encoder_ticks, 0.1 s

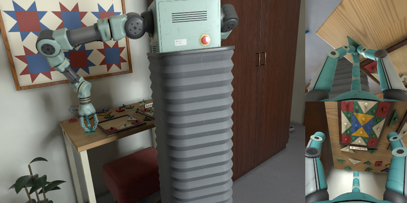R joints 55 -3 -48 78 153 157 77, 521 26 234, 0 0 -100, 0 100 0, 142, tips 0 -82 147, 71 41 147, -71 41 147. L joints 16 87 -73 109 -132 46 39, 212 505 54, 0 -1 -100, 97 25 -1, 7, tips 0 11 146, 10 -5 146, -11 -6 146. Torso joints 497. Base. Camera -905 319 462, 95 -15 -26, -18 -98 -9
2677,2016,1506,2931,3791,3832,2921,142,0,-82,147,71,41,147,-71,41,147,2235,3037,1213,3290,542,2567,2489,7,0,11,146,10,-5,146,-11,-6,146,497,0,0,2048

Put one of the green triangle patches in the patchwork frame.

2677,2016,1507,2930,3791,3831,2921,142,0,-82,147,71,41,147,-71,41,147,2273,3005,1242,3382,451,2712,2510,0,0,4,142,0,0,140,0,-1,141,496,0,0,2048
